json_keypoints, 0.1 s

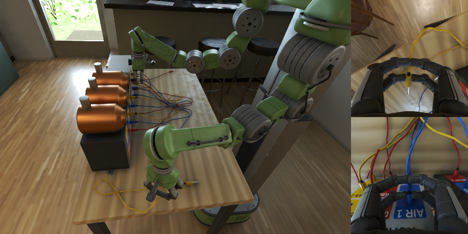R 580 -312 127, 6 0 -100, 2 100 0, 0, tips 19 -6 129, 18 3 129, -18 11 128, -18 -12 128. L 487 336 93, -2 -3 -100, 87 -49 0, 0, tips 18 6 130, 18 -5 130, -18 -13 128, -18 10 128. Base. Camera 519 620 672, -14 -74 -66, -99 13 6
{"right": {"points": [572.4, -312.0, 246.7, 579.6, -321.9, 127.0, 579.9, -301.9, 127.0], "thumb": [18.7, -6.2, 128.8], "index": [18.4, 3.0, 128.8], "middle": [-18.4, 10.6, 128.2], "ring": [-18.4, -11.9, 128.0]}, "left": {"points": [489.4, 339.5, 213.2, 495.6, 331.2, 93.3, 478.1, 340.9, 93.4], "thumb": [18.2, 5.6, 129.6], "index": [18.4, -5.1, 129.8], "middle": [-18.4, -12.6, 128.3], "ring": [-18.4, 10.0, 128.5]}, "base": [0.0, 0.0, 0.000]}

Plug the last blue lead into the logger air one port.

{"right": {"points": [571.5, -312.1, 243.9, 578.0, -322.0, 124.1, 578.3, -301.5, 124.2], "thumb": [18.7, 4.8, 119.8], "index": [18.4, -16.0, 113.8], "middle": [-18.4, -10.4, 115.2], "ring": [-18.4, 9.1, 115.0]}, "left": {"points": [489.4, 339.5, 213.5, 495.6, 331.2, 93.6, 478.1, 340.9, 93.7], "thumb": [18.2, -13.4, 113.3], "index": [18.4, 24.9, 103.5], "middle": [-18.4, 16.2, 107.1], "ring": [-18.4, -19.0, 105.4]}, "base": [-0.1, 0.0, 0.000]}
